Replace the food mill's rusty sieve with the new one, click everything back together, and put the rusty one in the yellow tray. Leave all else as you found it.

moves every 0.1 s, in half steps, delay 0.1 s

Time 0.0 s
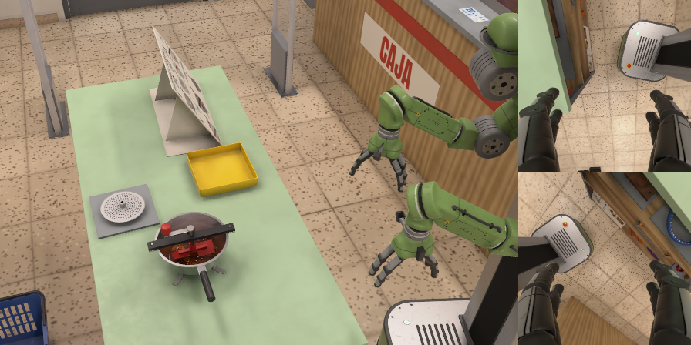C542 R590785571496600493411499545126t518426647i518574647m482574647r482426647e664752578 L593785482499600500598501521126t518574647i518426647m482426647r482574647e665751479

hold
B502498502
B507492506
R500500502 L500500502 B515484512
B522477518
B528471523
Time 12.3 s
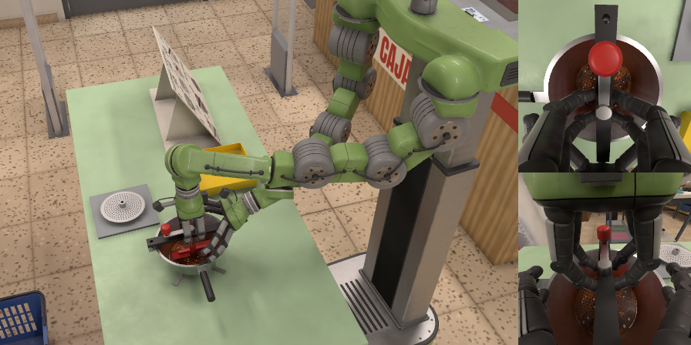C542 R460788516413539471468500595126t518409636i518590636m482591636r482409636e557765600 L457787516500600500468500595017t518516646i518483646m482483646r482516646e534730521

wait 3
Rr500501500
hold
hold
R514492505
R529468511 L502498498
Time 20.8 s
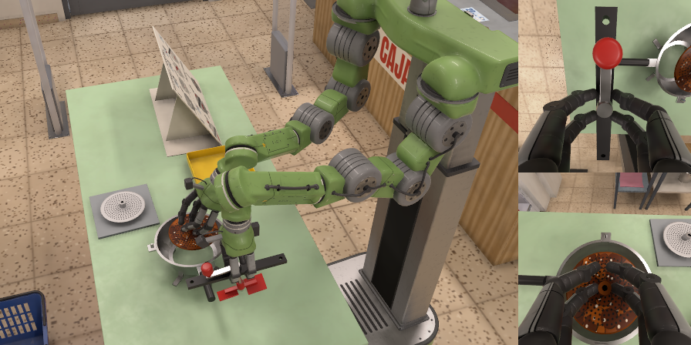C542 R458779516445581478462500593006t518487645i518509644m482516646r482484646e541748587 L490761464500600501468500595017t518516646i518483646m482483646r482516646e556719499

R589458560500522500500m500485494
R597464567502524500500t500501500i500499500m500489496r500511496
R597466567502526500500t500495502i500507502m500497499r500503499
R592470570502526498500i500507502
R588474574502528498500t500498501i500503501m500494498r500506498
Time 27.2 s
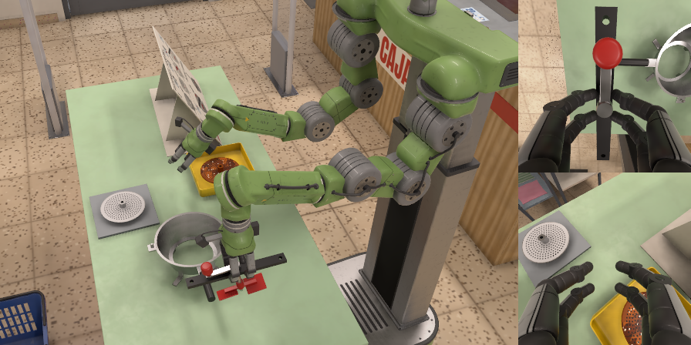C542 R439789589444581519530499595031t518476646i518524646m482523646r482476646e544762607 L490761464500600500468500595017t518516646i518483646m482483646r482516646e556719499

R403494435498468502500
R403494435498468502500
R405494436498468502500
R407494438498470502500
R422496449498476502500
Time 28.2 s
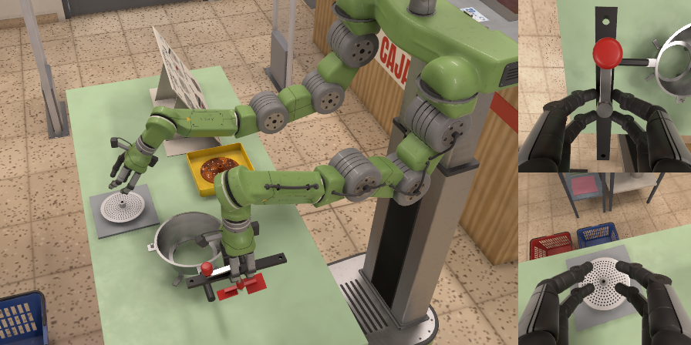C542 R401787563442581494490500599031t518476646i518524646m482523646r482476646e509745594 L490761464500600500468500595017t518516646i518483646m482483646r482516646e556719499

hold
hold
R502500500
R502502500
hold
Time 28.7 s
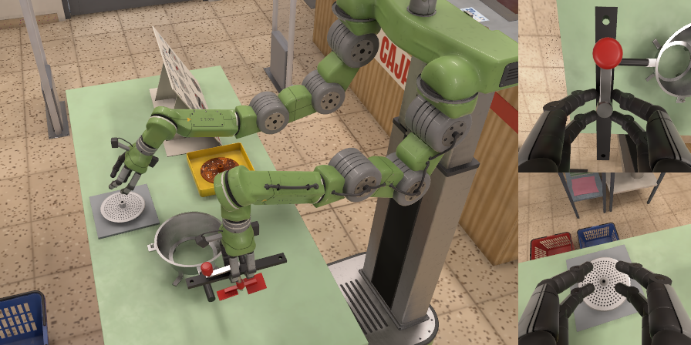C542 R401788563442581494489500599031t518476646i518524646m482523646r482476646e510746594 L490761464500600500468500595017t518516646i518483646m482483646r482516646e556719499

R502498500
hold
hold
R496518500
R490540497
R488548497
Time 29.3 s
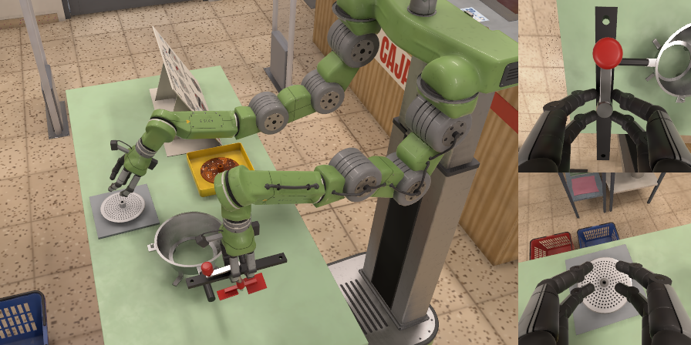C542 R400792562442581494490500599031t518476646i518524646m482523646r482476646e508746594 L490761464500600500468500595017t518516646i518483646m482483646r482516646e556719499

R490544497
R496538500
R500530500500498502500
R502528500
R502526500
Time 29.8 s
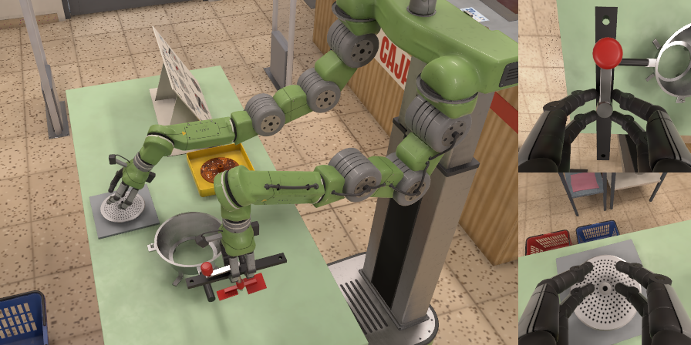C542 R398803562442581494489500599031t518476646i518524646m482523646r482476646e507747593 L490761464500600500468500595017t518516646i518483646m482483646r482516646e556719499

R502514502
R504504502
hold
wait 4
R504498502
hold
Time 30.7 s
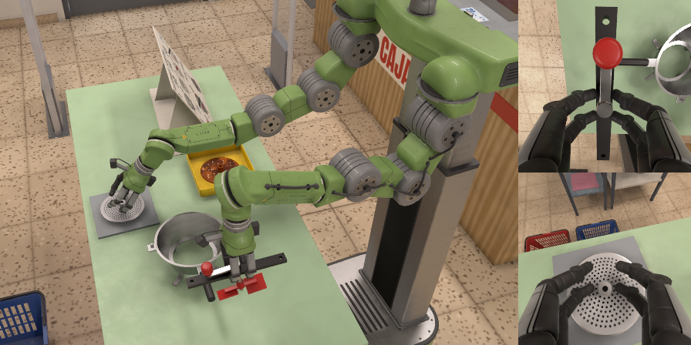C542 R398805562441581493489500599031t518476646i518524646m482523646r482476646e507748593 L490761464500600500468500595017t518516646i518483646m482483646r482516646e556719499

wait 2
Rr500501500
R504498502t500502500i500498500m500498500r500503500
Rt500508500i500492500m500492500r500508500
Rt500501500i500498500m500498500r500502500
Rt500505499i500492498m500492498r500508498
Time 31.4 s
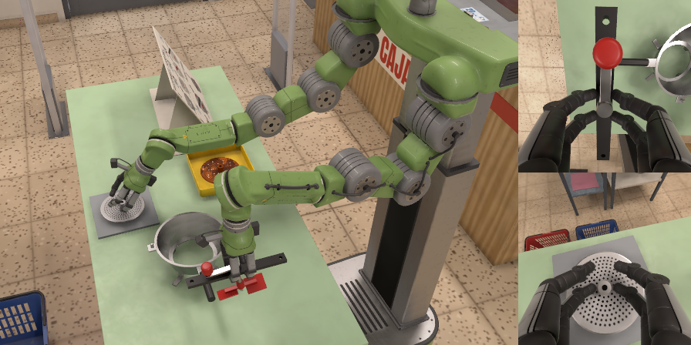C542 R398805562441581493489500599022t518481646i518519647m482519646r482481646e507748594 L490761464500600500468500595017t518516646i518483646m482483646r482516646e556719499

Rt500509497i500486495m500486495r500514495
Rt500512496i500483494m500484494r500517494
Rr500514495
Ri500495498
hold
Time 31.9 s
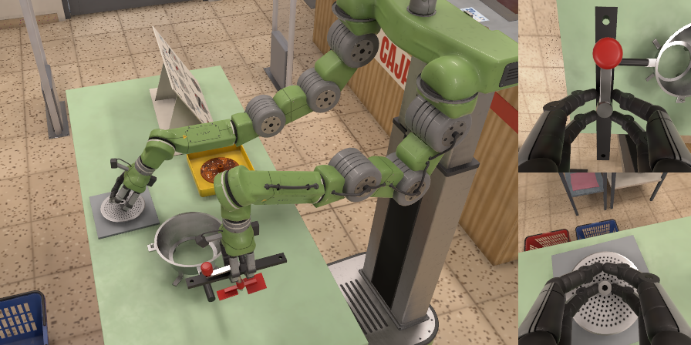C542 R398805562441581493489500599000t518491643i518504641m482515645r482485645e507748594 L490761464500600500468500595017t518516646i518483646m482483646r482516646e556719499

Rt500495502i500507503m500496499r500504499
Rt500493503i500510504m500499500r500501500
Rt500496502i500506503m500496499r500504499
Rt500503498i500496498m500489496r500510496
Rt500507497i500490496m500486495r500514495
hold
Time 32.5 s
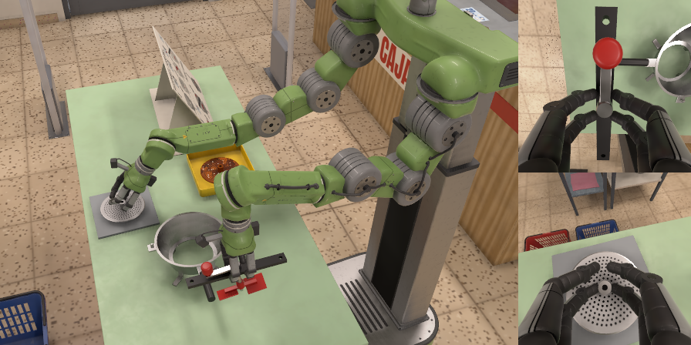C542 R398805562441581493489500599001t518490643i518507642m482515645r482485645e507748594 L490761464500600500468500595017t518516646i518483646m482483646r482516646e556719499

Ri500496498m500487495r500513495
Ri500498499
Rt500495502i500507503m500496499r500504499
Rt500493503i500510504m500499500r500501500
Rt500496502i500506503m500496499r500504499
Rt500503499i500496498m500489496r500511496
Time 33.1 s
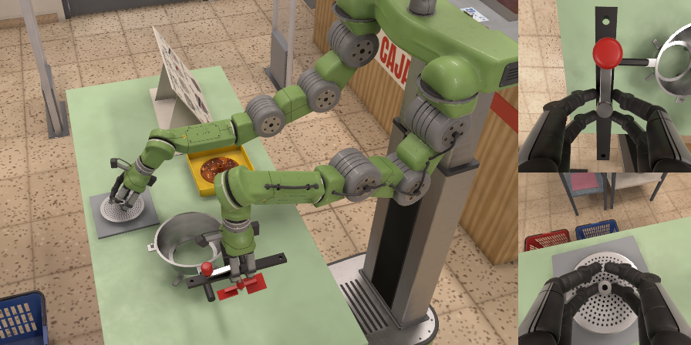C542 R398805562441581493489500599006t518487645i518510644m482516646r482484646e507748594 L490761464500600500468500595017t518516646i518483646m482483646r482516646e556719499

Rt500507497i500490495m500486494r500514494
hold
Ri500496498
hold
Rt500495502i500507503m500496499r500504499
Rt500493503i500510504m500499500r500501500 Lt500471484i500544470m500543472
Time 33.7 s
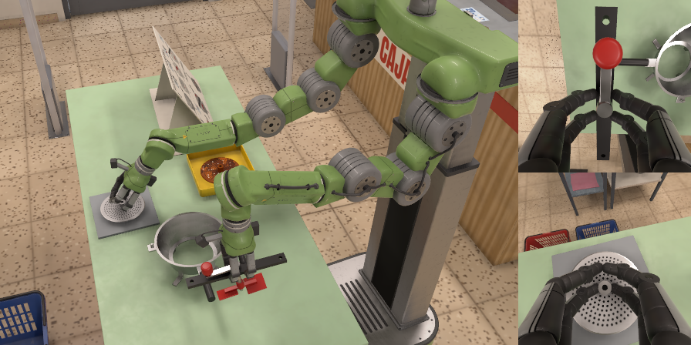C542 R398805562441581493489500599000t518491643i518505641m482515645r482485645e507748594 L490761464500600500468500595017t518516646i518483646m482483646r482516646e556719499

Rt500496502i500506503m500496499r500504499
Rt500503499i500496499m500489496r500511496
Rt500507497i500490496m500486494r500514494
Rt500506497
hold
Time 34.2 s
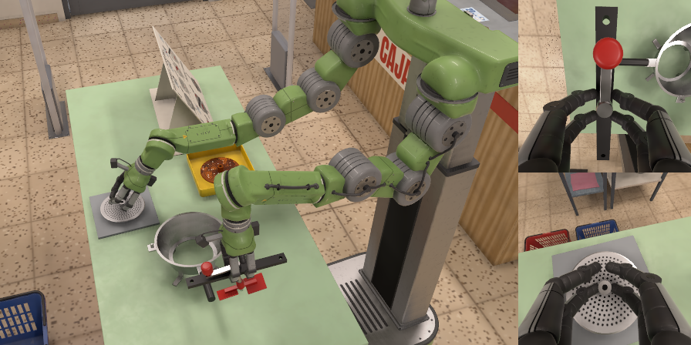C542 R398805562441581493489500599002t518490644i518507643m482515646r482485646e507748594 L490761464500600500468500595017t518516646i518483646m482483646r482516646e556719499

Ri500498499
Rt500495502i500507503m500496499r500504499
Rt500493503i500510504m500499500r500501500
Rt500496502i500506503m500496499r500504499
Rt500503499i500496498m500490496r500511496
Rt500507497i500490495m500486494r500514494
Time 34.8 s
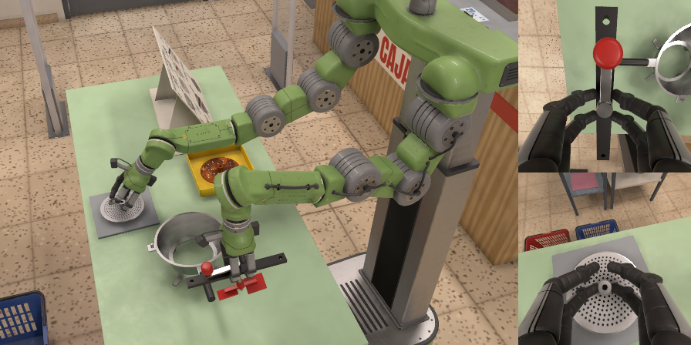C542 R398805562441581493489500599010t518486645i518512645m482516646r482484646e507748594 L490761464500600500468500595017t518516646i518483646m482483646r482516646e556719499

hold
Ri500496498
hold
Rt500495502i500507503m500496499r500504499
Rt500493503i500509504m500499500r500501500
Rt500496502i500506503m500496499r500504499
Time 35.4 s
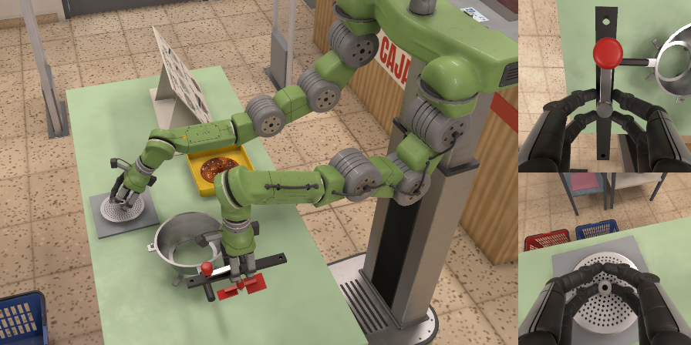C542 R398805562441581493489500599000t518490643i518506642m482515645r482485646e507748594 L490761464500600500468500595017t518516646i518483646m482483646r482516646e556719499

Rt500503499i500496499m500489496r500510496
Rt500507497i500490496m500486494r500514494
hold
Ri500496498
hold
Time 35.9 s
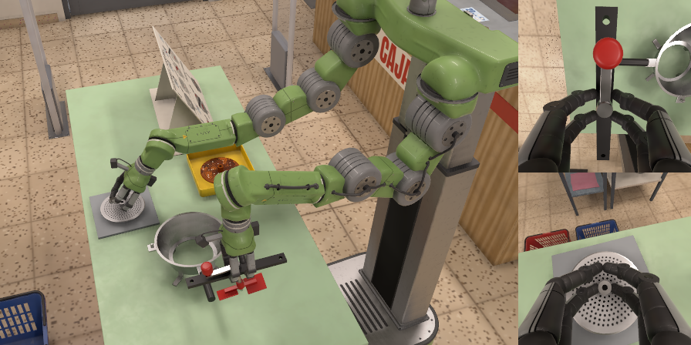C542 R398805562441581493489500599000t518491643i518505642m482515645r482485645e507748594 L490761464500600500468500595017t518516646i518483646m482483646r482516646e556719499

Rt500495502i500507503m500496499r500504499
Rt500493502i500510503m500499499r500501499
Rt500496502i500506502m500496499r500504499
Rt500503499i500496498m500490496r500510496
Rt500507497i500490496m500486495r500514495
hold
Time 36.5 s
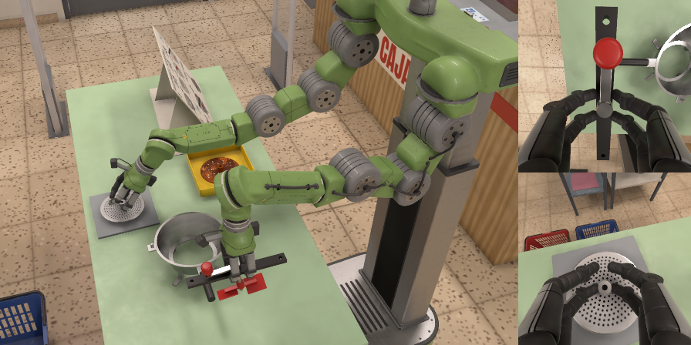C542 R398805562441581493489500599008t518487645i518511644m482515645r482485645e507748594 L490761464500600500468500595017t518516646i518483646m482483646r482516646e556719499

Ri500496498m500487495r500513495
R504494502
R504480500t500495502i500507503m500496499r500504499
R502462500t500493503i500510504m500499500r500501500
R502448500t500496502i500506503m500496499r500504499
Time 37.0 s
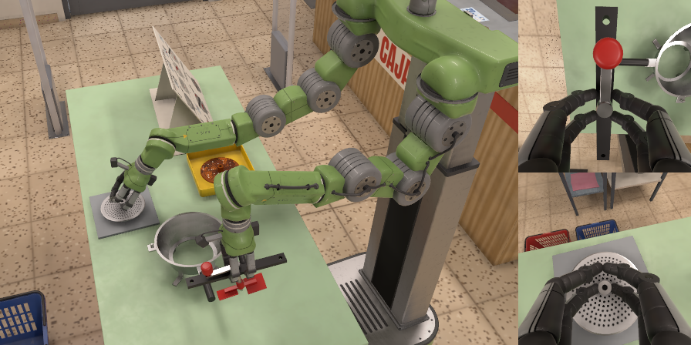C542 R398802562441581493489500599003t518489644i518508643m482515646r482485646e507747594 L490761464500600500468500595017t518516646i518483646m482483646r482516646e556719499

R504438502t500503499i500496498m500489496r500511496
R504426502t500507497i500490495m500486494r500514494
R504420498i500491496
R517424487i500496498
R534432473500496498500
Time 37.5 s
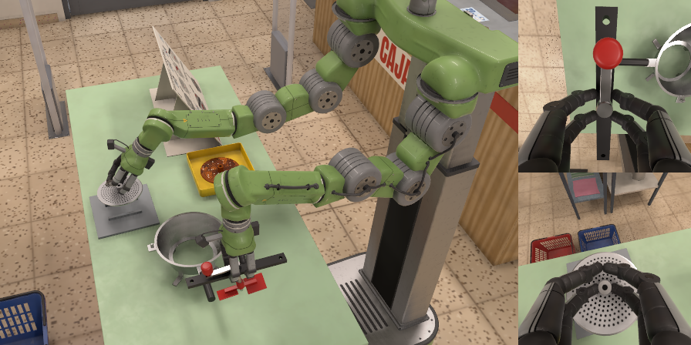C542 R398786562441581493489500599000t518491643i518505641m482515646r482485645e507744594 L490761464500600500468500595017t518516646i518483646m482483646r482516646e556719499

R560456453502492498500t500495502i500507503m500496499r500504499
R582478437502488500500t500493503i500510504m500499500r500501500
R593494428500486500500t500496502i500506503m500496499r500504499
R593498428500488500500t500503499i500496499m500489496r500510496
R593500428500488498500t500507497i500490496m500486494r500514494
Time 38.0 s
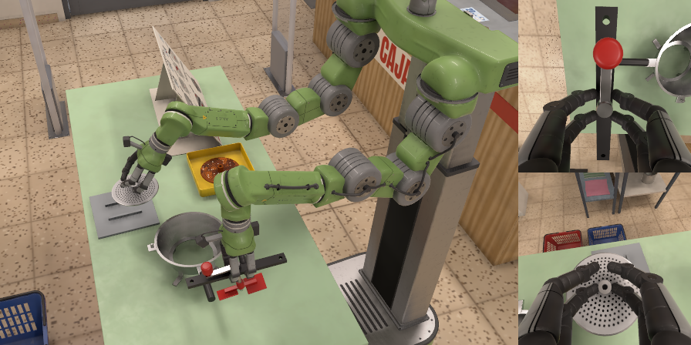C542 R418776546442580488479500598010t518486645i518512645m482516646r482484646e521748589 L490761464500600501468500595017t518516646i518483646m482483646r482516646e556719499

R593498428500486498500
R593498428500486498500
R593500428500486498500i500498499
R590500429500488500500t500495502i500507503m500496499r500504499
R586498433500488500500t500493503i500510504m500499500r500501500
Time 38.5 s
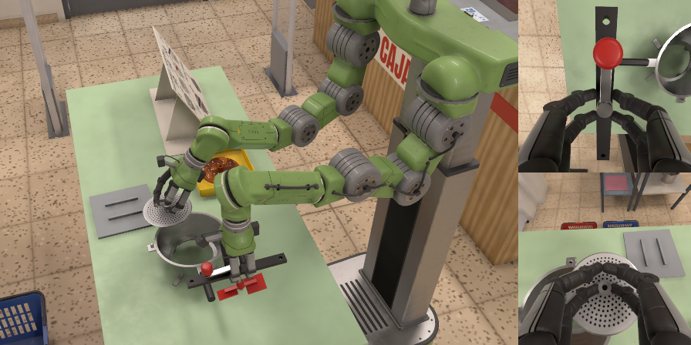C542 R440775528444581482468500595000t518491643i518505642m482515646r482485645e531751586 L490761464500600500468500595017t518516646i518483646m482483646r482516646e556719499

R569498446500490498500t500496502i500506502m500496499r500504499
R549498462500492498500t500503499i500496498m500489496r500510496
R526500482t500507497i500490495m500486494r500514494
R508500497
Ri500496498
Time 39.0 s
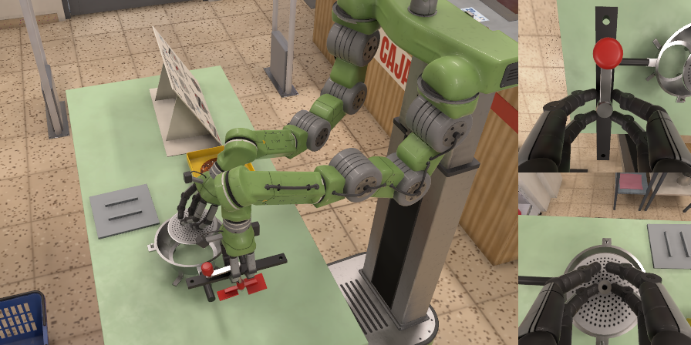C542 R456775515446581478461499592001t518490644i518507642m482515646r482485645e538753583 L490761464500600501468500595017t518516646i518483646m482483646r482516646e556719499

hold
Rt500495502i500507504m500496499r500504499
Rt500493502i500510504m500499499r500501499
Rt500496502i500506503m500496499r500504499
Rt500503499i500496498m500490496r500511496
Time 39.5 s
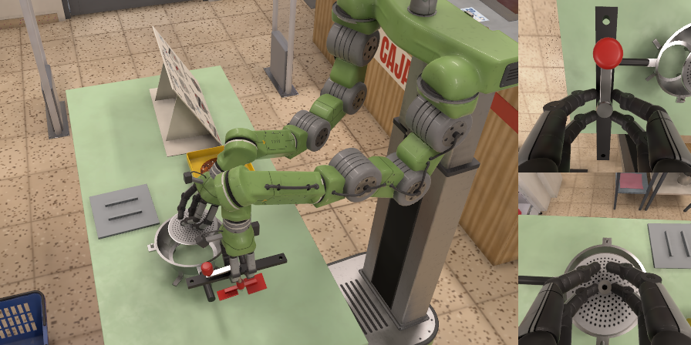C542 R456775515446581478461499592010t518486645i518512645m482516646r482484646e538753583 L490761464500600501468500595017t518516646i518483646m482483646r482516646e556719499

Rt500507497i500490495m500486494r500514494
Ri500491496r500513495
R502496502i500496498r500513495
R500496502
Rt500495502i500507503m500496499r500504499
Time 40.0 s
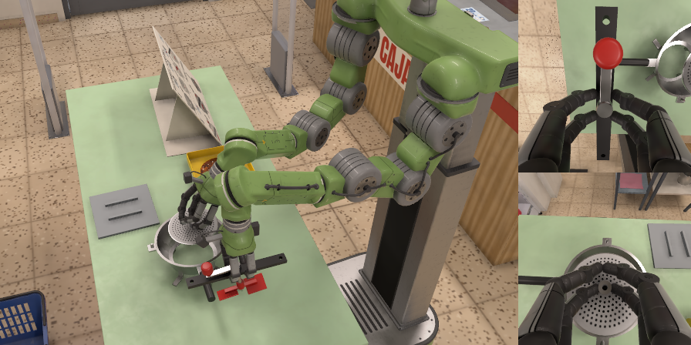C542 R456775515446581478461499592000t518491643i518505641m482515645r482485645e538752583 L490761464500600501468500595017t518516646i518483646m482483646r482516646e556719499

Rt500493503i500510504m500499500r500501500
Rt500496502i500506503m500496499r500504499
Rt500503499i500496498m500489496r500510496
Rt500507497i500490496m500486494r500514494
hold
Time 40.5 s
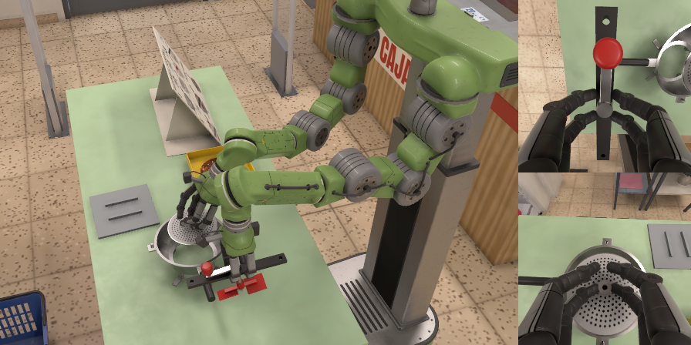C542 R456775515446581478461499592001t518490644i518507642m482515646r482485645e538752583 L490761464500600501468500595017t518516646i518483646m482483646r482516646e556719499

R502508502r500513495
R498532502i500498499
R496556502t500497501i500505502m500494498r500506498
R496568500t500493503i500510504m500499500r500501500
R498572502t500495502i500508503m500498499r500502499
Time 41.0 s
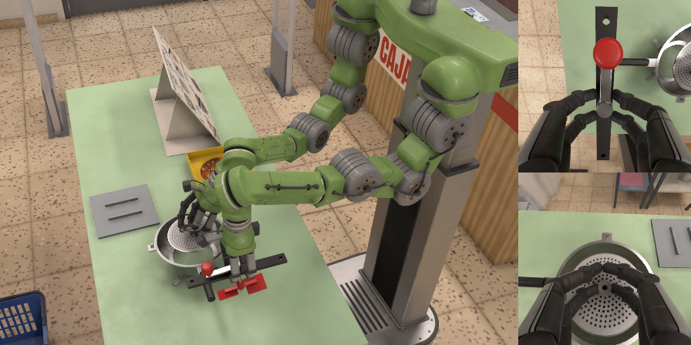C542 R455786514446581478461499592004t518488644i518508643m482515646r482484646e538756584 L490761464500600501468500595017t518516646i518483646m482483646r482516646e556719499

R502566502t500501499i500498499m500491496r500509496
R502552502t500507497i500490496m500486494r500514494
R502536502
R502528502i500495498r500513495
R504524502
